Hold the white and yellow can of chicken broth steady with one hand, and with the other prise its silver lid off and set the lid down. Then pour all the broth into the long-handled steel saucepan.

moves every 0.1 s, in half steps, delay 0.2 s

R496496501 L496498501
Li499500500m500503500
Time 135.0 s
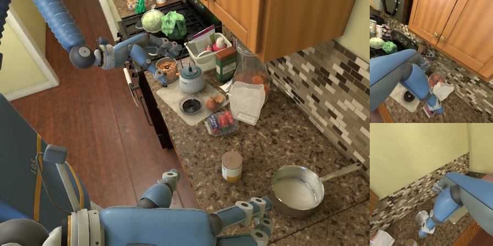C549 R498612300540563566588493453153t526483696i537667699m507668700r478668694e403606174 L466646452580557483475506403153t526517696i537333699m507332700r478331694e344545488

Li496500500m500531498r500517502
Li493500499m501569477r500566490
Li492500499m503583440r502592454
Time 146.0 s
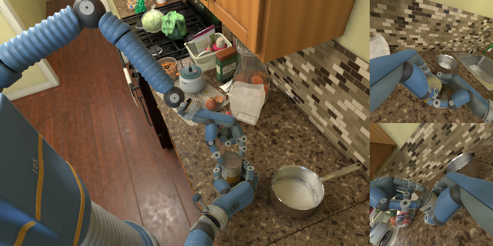C549 R517731384495531595600500506071t526525698i537622700m507624699r478622693e459643242 L516714387519576438404499471031t529462699i527380700m511430619r481435607e401593464

Li500505499r500500499
Lt498487497i501513498m500500496r500500496
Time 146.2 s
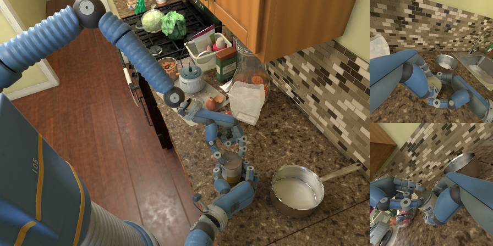C549 R517731384495531595600500506071t526526698i537622700m507624699r478622693e459643242 L516714387518576438404499471029t529461699i527380700m511430619r481435607e401593464

Lt499479495i502520497m500501495r500500495
Lt499477494i502519496m500501495r500500495
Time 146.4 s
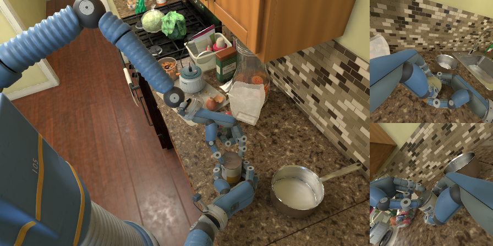C549 R517731384495531595600500506071t526526698i537622700m507624699r478622693e459643242 L515714387519576438404500471027t528460698i527385699m511430617r482435604e401592464

Lt500477494m500500495r500500495
Lm500500495r500499495
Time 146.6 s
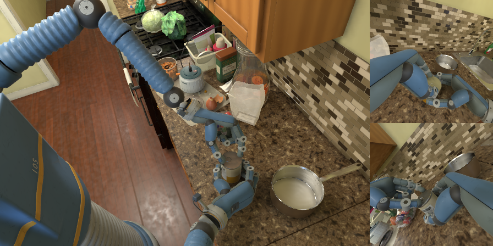C549 R516731383495531595600500506071t526525698i537622700m507624699r478622693e459643242 L515714387519576438404500471026t528460699i527385699m511431614r482435602e401592464

Lm500500495r500499496
Lm500500495r500499496
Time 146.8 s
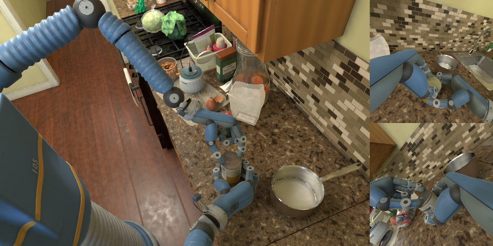C549 R516731383495531595600500506071t526525698i537622700m507624699r478622693e459643242 L515714387519576438404500471026t528460698i527385699m511431611r481435598e401593464

Lm500500495r500499496
R496498501 Lm500500495r500499496
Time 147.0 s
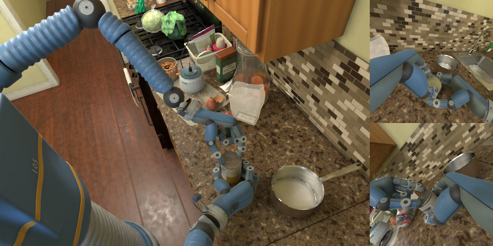C549 R516731384495531595600500506071t526525698i537622700m507624699r478622693e459643242 L515714387519576438404500471026t528461698i527385699m511431607r481434595e401593464

hold
R496500499 Lm500498497r500498497
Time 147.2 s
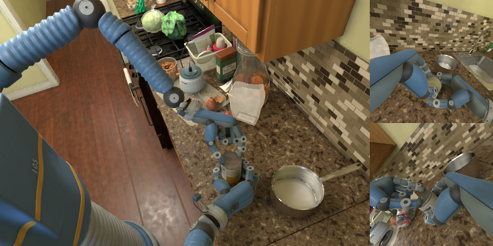C549 R516731384495531595600500506071t526525698i537622700m507624699r478622693e459643242 L515714387519576438404500471026t528461698i527385699m511431604r481433592e401593464

R496500499t501538492r501496500 L498500500500500502500
R496502499 L500498500499500504500
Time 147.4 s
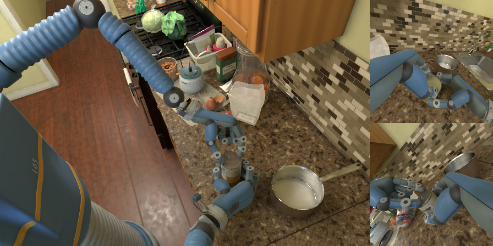C549 R516731384495531595600500506071t527525698i537622700m507624699r478622693e459643242 L515714387519576438404500471027t528461698i527385699m511429602r481432591e401593464

L500494500499500506500
R498504500 L500494502499500506500
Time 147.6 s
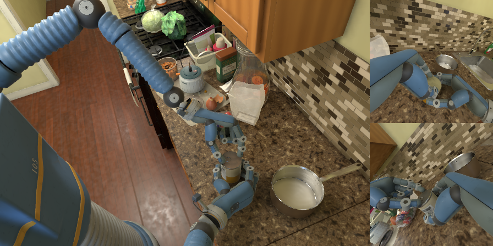C549 R516732383495531595600500506071t527525698i537622700m507624699r478621693e459644242 L515714387518577438404499471027t528460698i527385699m511429601r481431590e401592464

R498506502 L500492502497500506500
L498490502497500506500
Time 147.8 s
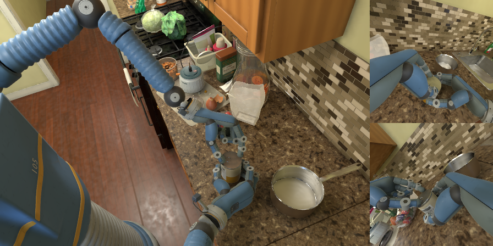C549 R516732384495531595600500505071t528525698i537622700m507623699r478621693e459644242 L516713387517577438404497471027t527460698i527385699m511429601r481431590e401591463

R496508499 L498490502
L498488502
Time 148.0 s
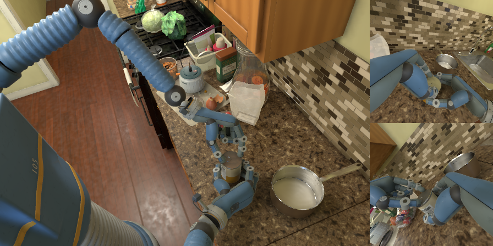C549 R517732384495531595600500505071t529525698i537622700m507623699r479621693e459644242 L516713387516576437405496471027t526459698i527384699m511429601r481431590e401591463

R496508499t497538492r500496500 L498486502
R496510499 L498484502
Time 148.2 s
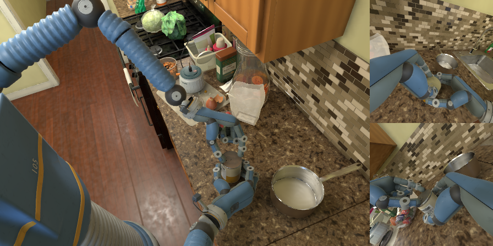C549 R517732384495531595600500505071t529525698i537622700m507623699r479620693e459644242 L516713387516576437405495470027t526459698i527384699m511429601r481431590e402591462

hold
L498482502
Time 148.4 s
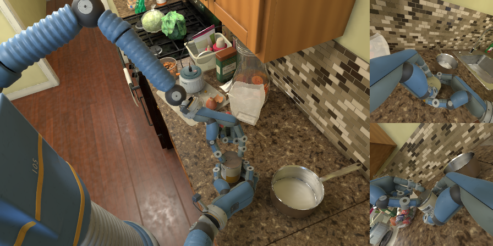C549 R517732384495531595600500505071t529525698i537622700m507623699r478620694e459644242 L516713387516577438405495470027t525459698i527384699m511429601r481431590e402590462

L495486503
L496494501
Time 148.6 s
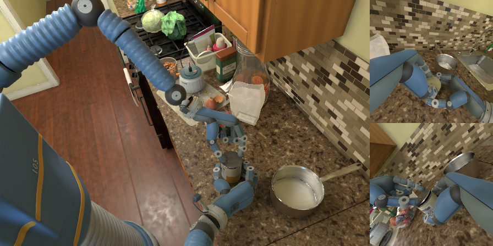C549 R517732384495531595600499505071t528525698i537621700m508623699r478621694e459644242 L516711387516576437405495470026t526458698i527384699m511429601r481431590e401589462

L498494502
L498492502
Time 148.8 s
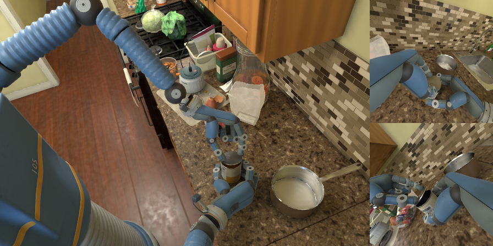C549 R517732384495531595600499505071t528525698i537621700m508623699r478621694e459644242 L516711387515576437405495471026t526458698i527384699m511429601r481431590e401589462

hold
Rt497538492m500492498
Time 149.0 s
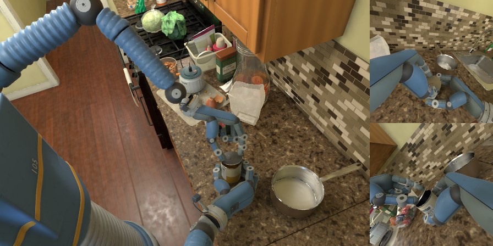C549 R517732384495531595600499505071t528525698i537621700m508623699r478621694e459644242 L516710387515576437405495471026t526458698i527384699m511429601r481431590e401588462

L496496499
hold
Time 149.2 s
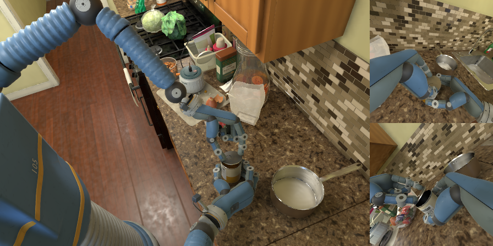C549 R517732384495531595600499505071t528525698i537621700m508623699r478621694e459644242 L516710387515576437405495471026t526458698i527384699m511429601r481431590e401588462

hold
hold
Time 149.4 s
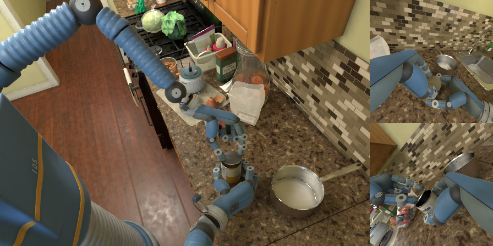C549 R517732384495531595600499505071t528524698i537621700m508623699r478621694e459644242 L516710387515576437405495471026t526458698i527384699m511429601r481431590e401588462

L491484507502496500500t502481495i503518497m500499500
L482472513506492501500t502483496i502516497
